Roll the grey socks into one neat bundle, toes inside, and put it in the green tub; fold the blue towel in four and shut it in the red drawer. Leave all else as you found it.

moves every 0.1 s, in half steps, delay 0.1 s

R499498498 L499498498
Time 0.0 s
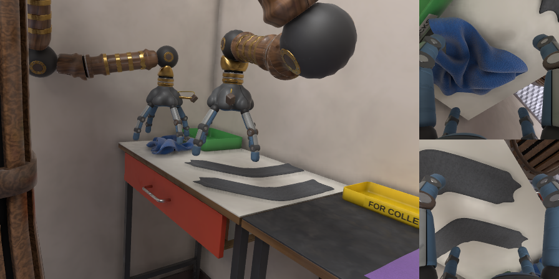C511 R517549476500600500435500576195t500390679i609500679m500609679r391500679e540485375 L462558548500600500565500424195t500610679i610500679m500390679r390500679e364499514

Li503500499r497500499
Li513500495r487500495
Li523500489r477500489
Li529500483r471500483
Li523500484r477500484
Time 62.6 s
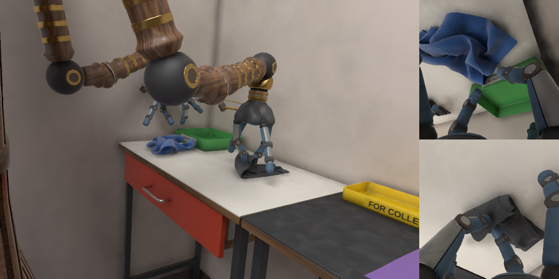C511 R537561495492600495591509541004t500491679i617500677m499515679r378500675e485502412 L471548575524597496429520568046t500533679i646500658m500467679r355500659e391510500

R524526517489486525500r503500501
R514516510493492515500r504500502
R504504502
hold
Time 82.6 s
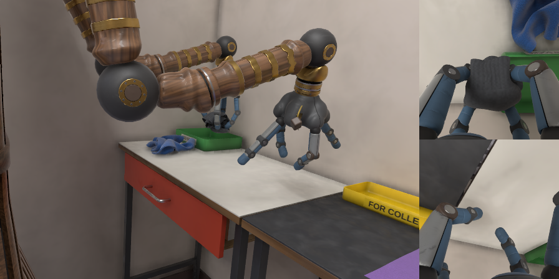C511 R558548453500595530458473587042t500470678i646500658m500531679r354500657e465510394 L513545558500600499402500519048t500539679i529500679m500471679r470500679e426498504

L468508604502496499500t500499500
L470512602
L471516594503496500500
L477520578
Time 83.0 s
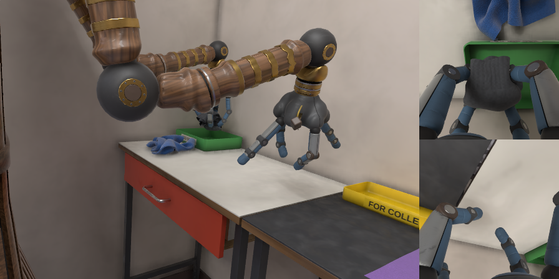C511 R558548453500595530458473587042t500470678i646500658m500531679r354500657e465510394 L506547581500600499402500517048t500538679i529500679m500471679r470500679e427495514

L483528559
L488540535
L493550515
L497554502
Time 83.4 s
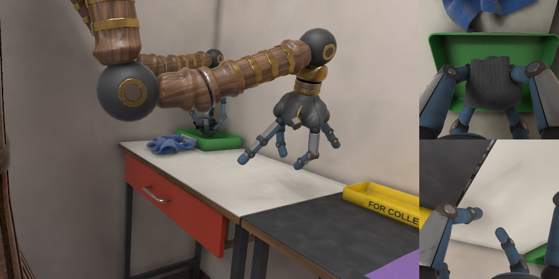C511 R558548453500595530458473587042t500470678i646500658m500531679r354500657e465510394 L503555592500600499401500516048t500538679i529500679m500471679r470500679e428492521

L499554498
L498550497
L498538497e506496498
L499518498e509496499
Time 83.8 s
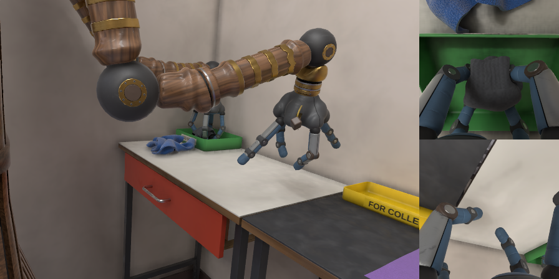C511 R558548453500595530458473587042t500470678i646500658m500531679r354500657e465510394 L503567593500600500401500516048t500538679i529500679m500471679r470500679e427493521

hold
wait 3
Li500499500m500499500r500499500
Lt500507500i509500501m500490501r491500501
Lt500516500i523500501m500476501r478500501
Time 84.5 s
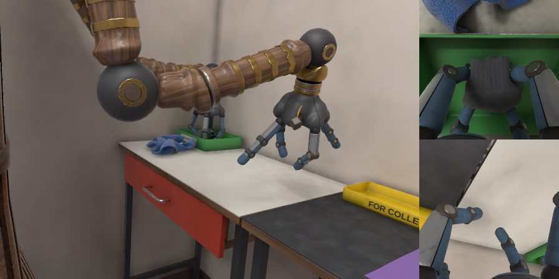C511 R558548453500595530458473587042t500470678i646500658m500531679r354500657e465510394 L503568593500600500401500516047t500538679i529500679m500471679r470500679e428493520

Lt500520500i529500500m500471500r472500500
Lm500473499
Lm500479499
Lm500485500
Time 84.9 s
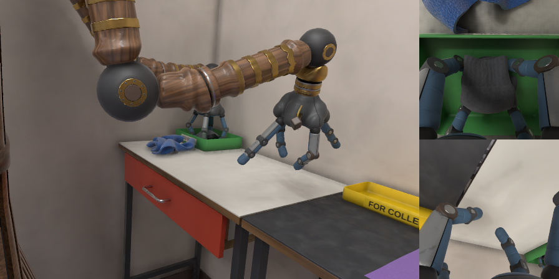C511 R558548453500595530458473587042t500470678i646500658m500531679r354500657e465510394 L503568593500600500401500516091t500557679i555500679m500446679r445500679e428493520

Lt500501500m500491500
hold
Lm500499500
Lm500501501
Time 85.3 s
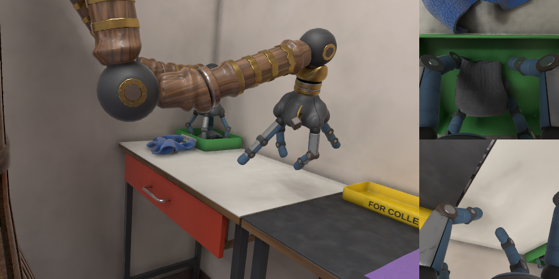C511 R558548453500595530458473587042t500470678i646500658m500531679r354500657e465510394 L503568593500600500401500516107t500560679i560500679m500433678r441500679e428493520

Lm500503501
L497494500m500504501
L497478500m500505500
L497462500m500505500
L499450498
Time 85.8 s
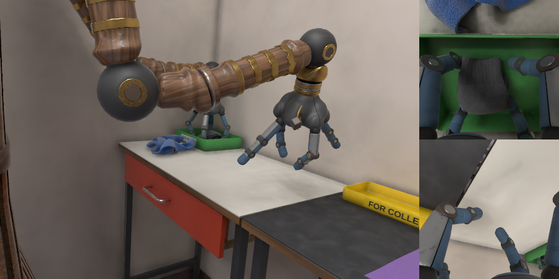C511 R558548453500595530458473587042t500470678i646500658m500531679r354500657e465510394 L503565593500600500401500516103t500560679i560500679m500437679r441500679e427493520

L499444498
L499440498
L497446500m500501500
L497470500
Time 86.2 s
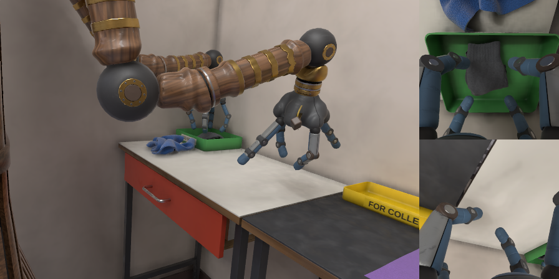C511 R558548453500595530458473587042t500470678i646500658m500531679r354500657e465510394 L503553593500600501401500516100t500560679i560500679m500439679r441500679e428493520

hold
hold
L500498500
hold
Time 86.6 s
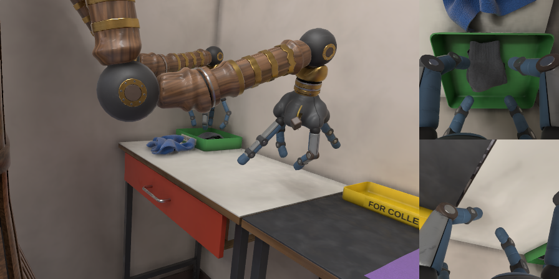C511 R558548453500595530458473587042t500470678i646500658m500531679r354500657e465510394 L503551593500600500401500516100t500560679i560500679m500440679r441500679e428492520

L497498500
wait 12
B499500500
B491497500
B478493501
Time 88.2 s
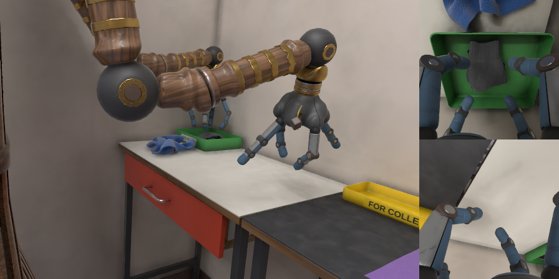C511 R558548453500595530458473587042t500470678i646500658m500531679r354500657e465510394 L503551593500600500401500516100t500560679i560500679m500440679r441500679e428492520

B464488501
B453485501
B447483502
B446483502
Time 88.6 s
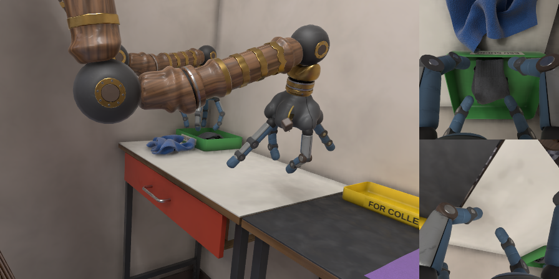C511 R549548442500596529458473587042t500470678i646500658m500531679r354500657e456510382 L494551581500600500401500516100t500560679i560500679m500440679r441500679e419493508

B450484502
B459487501
B472491501
B486496500
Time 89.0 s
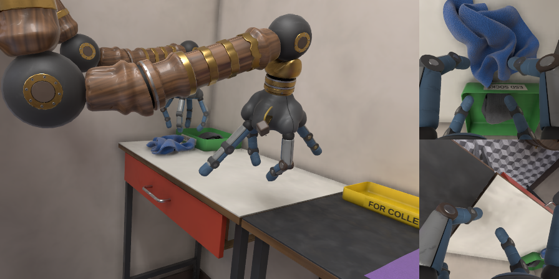C511 R535548423500595530458473586042t500470678i646500658m500531679r354500657e443510364 L479550562500600501401500516100t500560679i560500679m500440679r441500679e405492490

hold
hold
hold
hold
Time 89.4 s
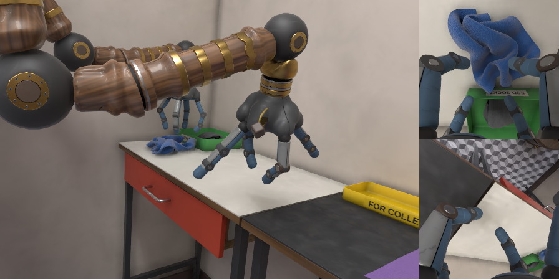C511 R534548421500596530458473586042t500470678i646500658m500531679r354500657e441510361 L477551560500600500401500515100t500560679i560500679m500440679r441500679e403492487

hold
hold
hold
hold
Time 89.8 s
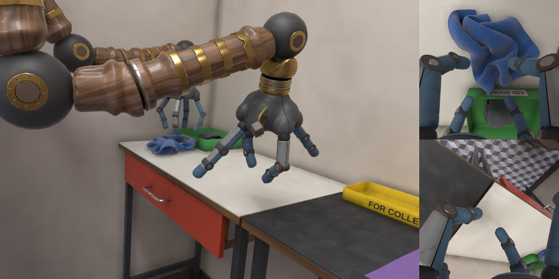C511 R533548420500595530458473586042t500470678i646500658m500531679r354500657e440510361 L477551560500600500401500516100t500560679i560500679m500440679r441500679e402492487

hold
hold
Lt500503501i506500501m500497501r494500501
Lt500516503i525500503m500484503r475500503
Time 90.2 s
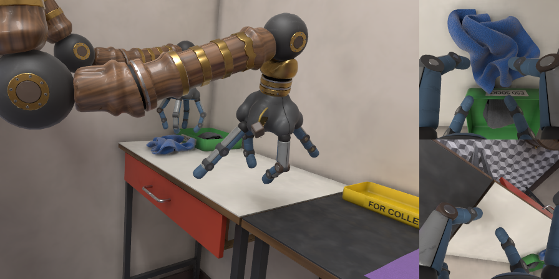C511 R533548421500596530458473586042t500470678i646500658m500531679r354500657e441510361 L477551560500600500401500515100t500560679i560500679m500440679r441500679e403492487

Lt500530503i550500499m500469503r450500499
Lt500538500i574500480m500464500r425500480
Lt500535497i555500481m500465497r445500481
Lt500520497i532500484
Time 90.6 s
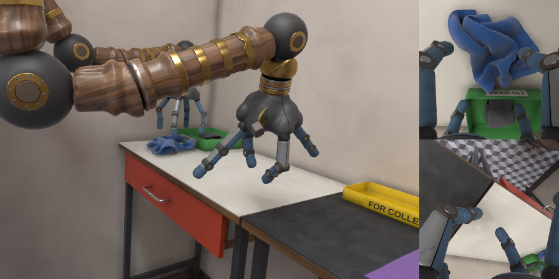C511 R533548421500595530458473586042t500470678i646500658m500531679r354500657e440510361 L477551560500600500401500516157t500589683i608500679m500412682r392500679e403492487

Lt500509498i515500490r485500489
Lt500503499i509500493
hold
Lt500499500i502500498r498500498
